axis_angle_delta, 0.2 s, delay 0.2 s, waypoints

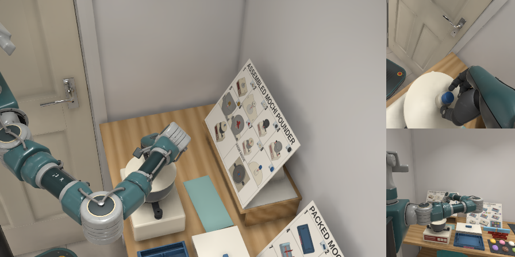R 421 -238 240, -5 1 -100, 1 100 1, 21, tips 15 22 124, 15 72 125, 7 44 68, -10 41 59, -22 41 54. Base. Camera -43 -1171 1449, 39 58 -71, 85 -53 3

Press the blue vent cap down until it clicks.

position: 0.0 0.1 2.5; rotation: -0.88 0.46 0.10 0.2; gripper: 2.3; thumb: 0.0 -0.1 0.0; index: 0.0 0.0 0.0; middle: 0.0 0.0 0.5; ring: 0.0 0.0 0.5; little: 0.0 -0.1 0.4
base: 0.0 0.0 0.0
